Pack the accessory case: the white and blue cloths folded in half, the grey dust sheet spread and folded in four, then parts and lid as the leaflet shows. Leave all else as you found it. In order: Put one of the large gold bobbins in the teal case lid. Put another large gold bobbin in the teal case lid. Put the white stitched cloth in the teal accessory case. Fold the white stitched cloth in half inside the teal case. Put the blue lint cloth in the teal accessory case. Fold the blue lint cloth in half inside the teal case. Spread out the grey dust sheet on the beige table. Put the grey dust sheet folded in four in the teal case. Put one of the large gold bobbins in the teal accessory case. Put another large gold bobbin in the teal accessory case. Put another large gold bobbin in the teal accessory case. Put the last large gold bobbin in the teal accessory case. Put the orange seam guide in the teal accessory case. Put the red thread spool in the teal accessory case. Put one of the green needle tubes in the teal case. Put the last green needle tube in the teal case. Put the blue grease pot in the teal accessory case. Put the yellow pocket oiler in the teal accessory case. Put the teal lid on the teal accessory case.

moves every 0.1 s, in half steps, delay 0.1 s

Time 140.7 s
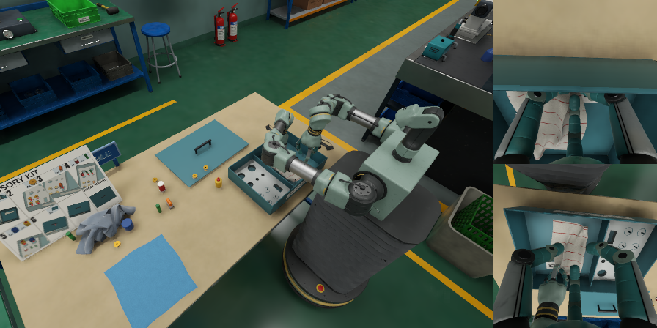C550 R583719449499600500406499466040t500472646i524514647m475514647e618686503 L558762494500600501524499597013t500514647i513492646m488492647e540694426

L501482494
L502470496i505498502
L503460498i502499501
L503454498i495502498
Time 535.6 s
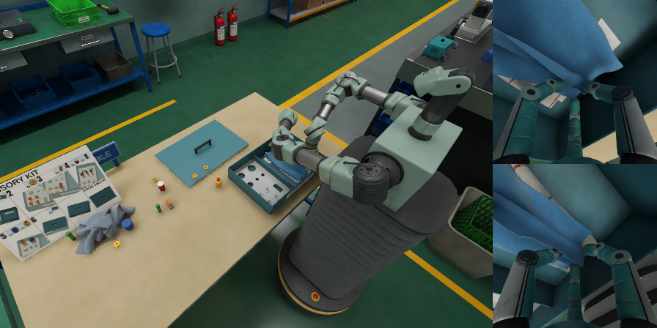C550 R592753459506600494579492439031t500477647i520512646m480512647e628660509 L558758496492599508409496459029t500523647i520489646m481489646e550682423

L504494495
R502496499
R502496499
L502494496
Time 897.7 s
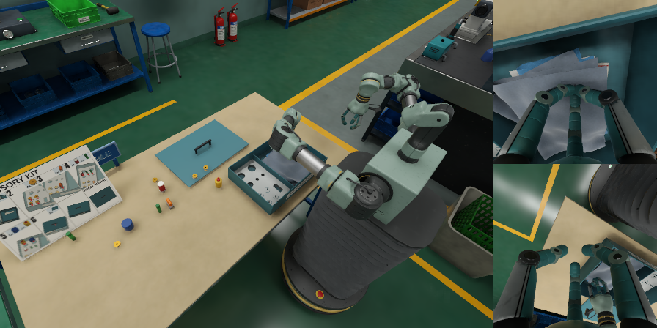C550 R645709498500600501428500430027t500479646i519511647m481511647e708667523 L566758491500600500544500590000t500507646i506496647m493496647e547675427

hold
hold
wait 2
L498496497
L497496495
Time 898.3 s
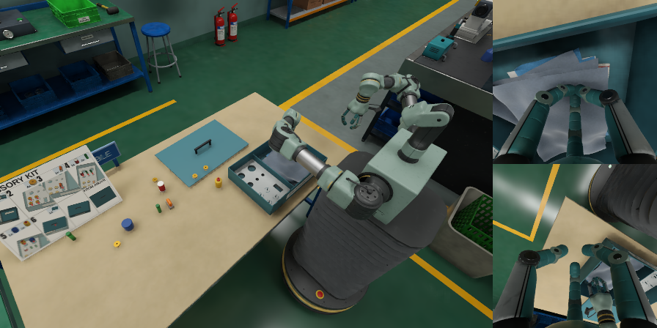C550 R645709498500600501428500430027t500479646i519511647m481511647e708667523 L566758491500600500544500590000t500508646i506496647m493496647e547675428

L494496494
L494498494
L492498495t500496498
L493498497
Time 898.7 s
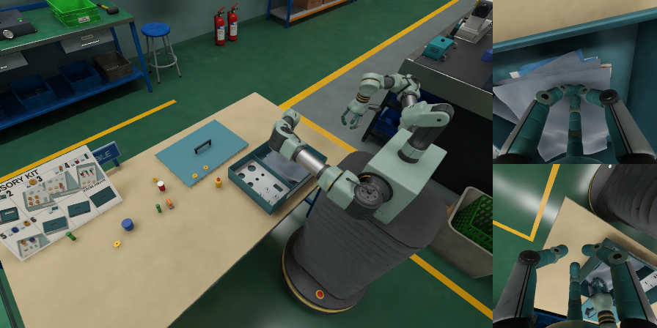C550 R645709498500600501428500430027t500479646i519511647m481511647e708667523 L565758491500600500544500590000t500508646i506496647m493496647e546675427

L493498497
L495498496t500486492i483510487m517510488
L494496494t500476484i471517474m529517475
Lt500471480i466520467m534519468
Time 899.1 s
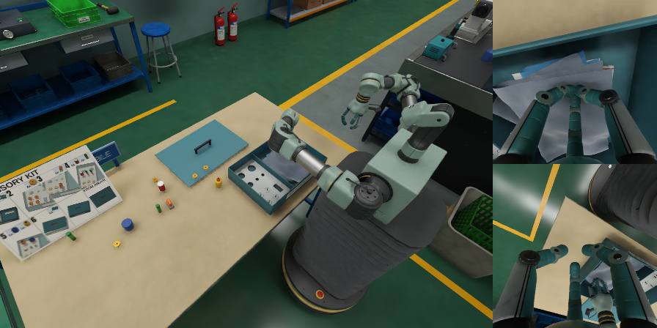C550 R645709498500600501428500430027t500479646i519511647m481511647e708667523 L564759491500600500544500590000t500507646i505497646m494497646e546675427

L497496495
hold
Li467520467
Lt500479485i472516475m527515476
Lt500485490i479512484m520511485
Lt500491494i486508491m513507491
Lt500498498i495503497m504502497
Lt500499499i497502498m502501498
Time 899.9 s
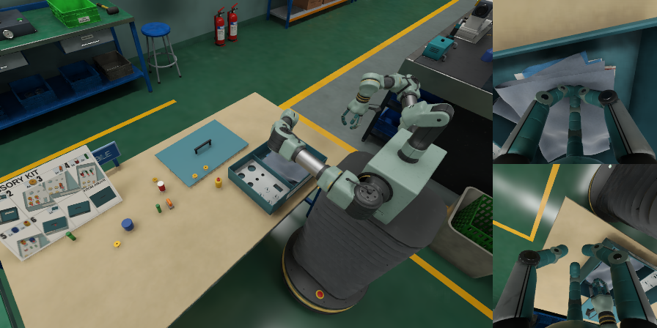C550 R645709498500600501428500430027t500479646i519511647m481511647e708667523 L564758491500600500544500590000t500507646i505496646m493497646e546675426

L501498497t500488493i484509488m515509489
L501500497t500477485i472517475m528516477
L501502497t500472480i467520467m533519469
L499502498i467520468
L498502497
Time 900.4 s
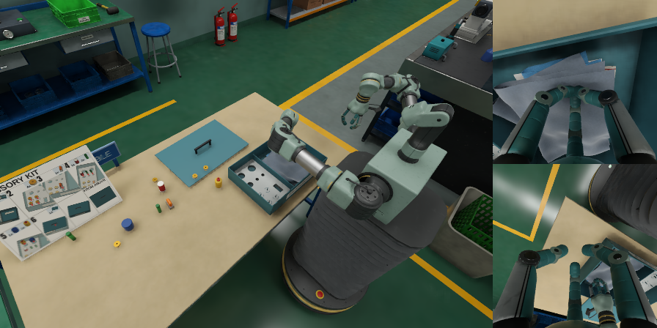C550 R645709498500600501428500430027t500479646i519511647m481511647e708667523 L564759491500600500544500590000t500505645i504496645m494497645e546676426

L496500498t500473481m533518470
L495500496
L492498495i467521468
L492498495t500473481
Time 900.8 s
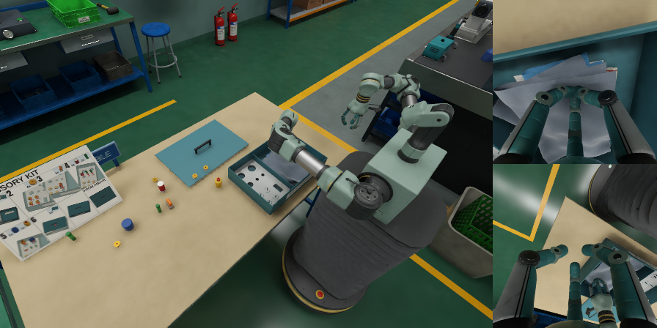C550 R645709498500600501428500430027t500479646i519511647m481511647e708667523 L563759491500600500544500590000t500505645i504496646m494497645e546676426

L492496495m534519469
L492496495
L492496495
hold
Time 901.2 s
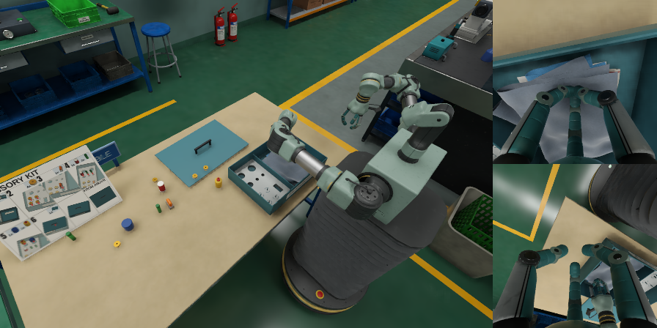C550 R645709498500600501428500430027t500479646i519511647m481511647e708667523 L562759490500600500544500590000t500505645i504496646m494497646e545676426

L497498495
hold
L500498496
hold
hold
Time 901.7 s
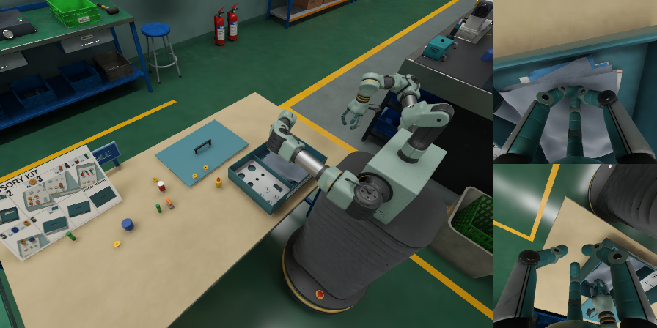C550 R645709498500600501428500430027t500479646i519511647m481511647e708667523 L561759490500600500544500590000t500505645i504496646m494497646e545676426

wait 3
L498496497
L495498496
L492498495
L491498494
L491498494
L490498492
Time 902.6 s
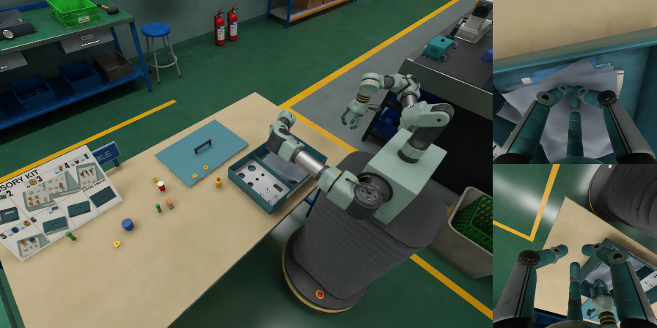C550 R645709498500600501428500431027t500479646i519511647m481511647e708667523 L560760490500600500544500590000t500505645i504496646m494497646e544676425

L490498492
L490496492
L490496492
L490496492
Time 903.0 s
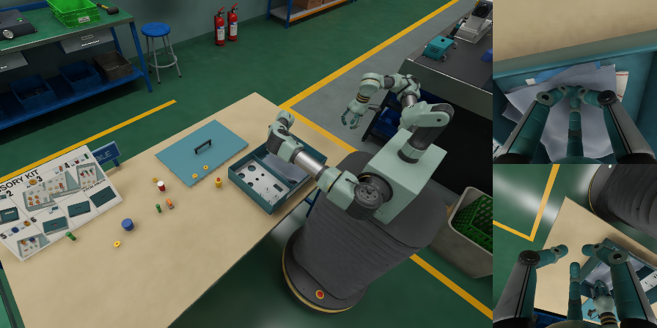C550 R645709498500600501428500430027t500479646i519511647m481511647e708667523 L558760489500600500544500590000t500505645i504496646m494497646e543676424

L490498492
L488498493
L488498493
L488498493
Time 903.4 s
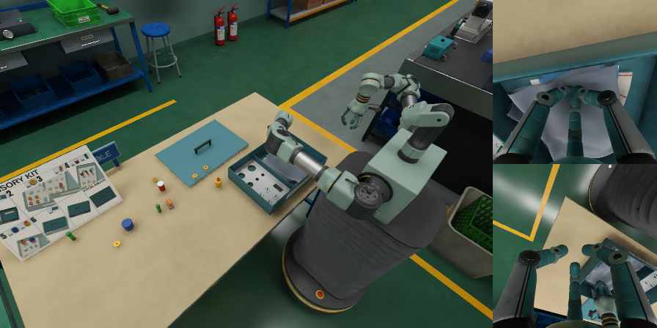C550 R645709498500600501428500430027t500479646i519511647m481511647e708667523 L556760489500600500544500590000t500505645i504496646m494497646e543676424

L490498492
L491496494
hold
L498496497
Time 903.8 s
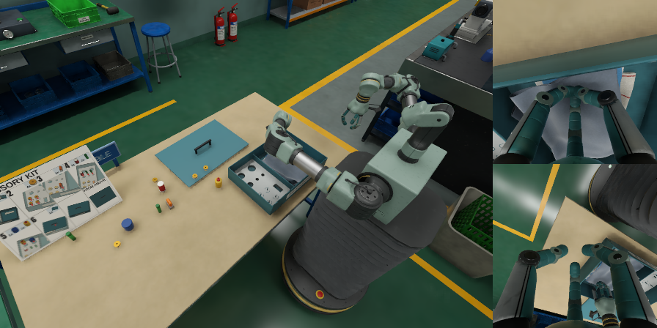C550 R645709498500600501428500430027t500479646i519511647m481511647e708667523 L554760488500600500544500590000t500505645i504496646m494497646e542676423

hold
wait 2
L500494496
L501488497
L501482497
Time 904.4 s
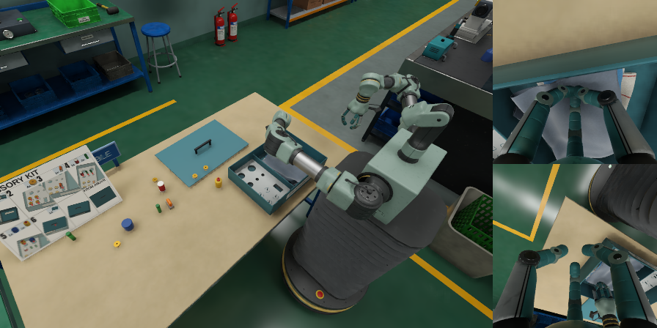C550 R645709498500600501428500431027t500479646i519511647m481511647e708667523 L554759488500600500544500590000t500505645i504496646m494497646e542676423

L501478497
L501476494
L504470491502498499500
L507460488502496499500
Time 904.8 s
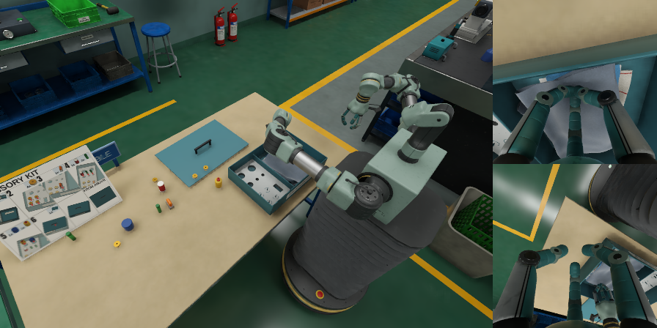C550 R645709498500600501428500430027t500479646i519511647m481511647e708667523 L554756488500600500544500590000t500505645i504496646m494497646e541674422

L511450484500492500500t500475482i469520470m531517472
L513442480500490500500t500481487i475516479m525513480
L514440477500490500500t500487492i482511487m518509488
L514444477500490500500t500494496i490507493m510505494
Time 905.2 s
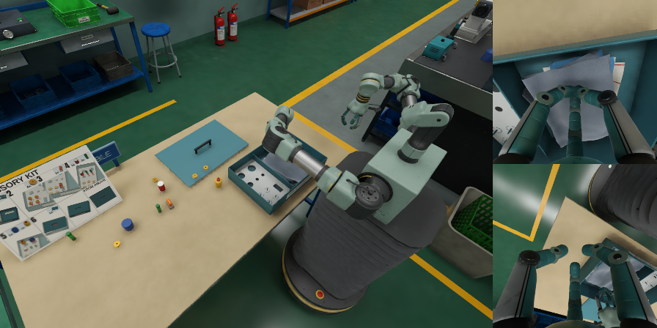C550 R645709498500600501428500430027t500479646i519511647m481511647e708667523 L556748486500600500540500592000t500505646i504496646m494497646e540669420

L510456482t500499499i497503498m503501498
L507472488500496500500m503501498
L503484493500498500500
hold
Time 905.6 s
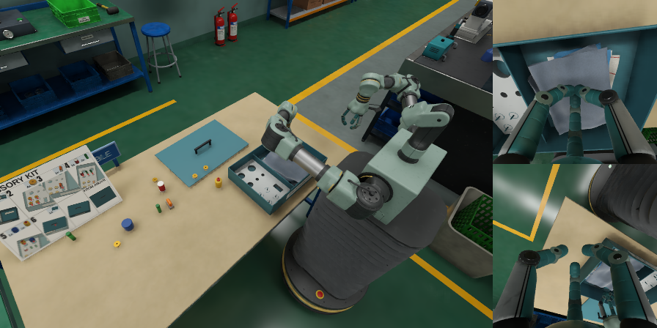C550 R645709498500600501428500430027t500479646i519511647m481511647e708667523 L557742483500600501536500593000t500507646i505495647m492496646e538663418

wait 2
L500496496t500498498
L497492492500498500500t500505500i503499499m498498500
L490482485500494500500t500517501i515492501m487492501
L479468475500490500500t500521500i522488500m480487500
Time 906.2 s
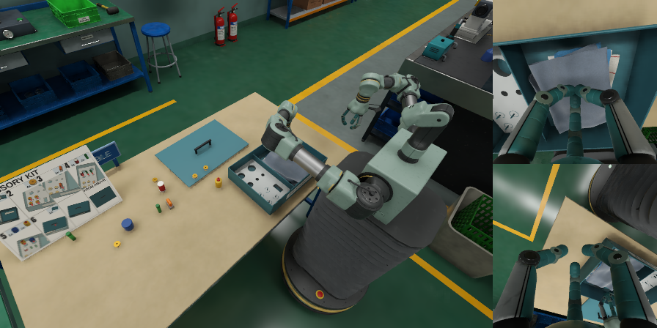C550 R645709498500600501428500431027t500479646i519511647m481511647e708667523 L557741483500600500536500593001t500509646i506495647m492496646e538662417

L466448462500486500500t500519500i519489500m482489500
L455434453500482500500m490494500
L446428442500480500500t500504500i505498500
L440430436500478500500i501500500
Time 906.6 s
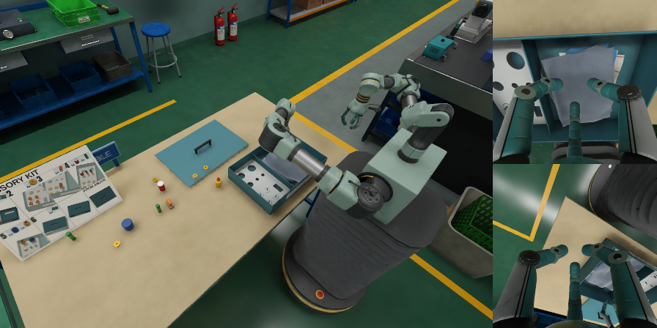C550 R645709498500600501428500430027t500479646i519511647m481511647e708667523 L552734478500600500529500596046t500532646i526484647m473484647e535658412

L434442430499478498500
L430456424498480497500
L422472419498480497500t500499500
L419480414498482497500i499501500m501501500
